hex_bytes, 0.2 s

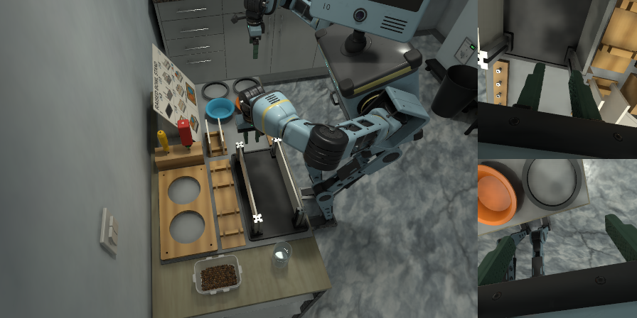R 52 804 1207, -1 100 0, -11 0 99, 110. L 33 871 723, 0 100 -1, -98 0 -19, 31. Base. Camera 1858, -1 81 59, 100 2 0

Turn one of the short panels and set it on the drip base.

8008008008008008000006139807FD800800800B8F800800800
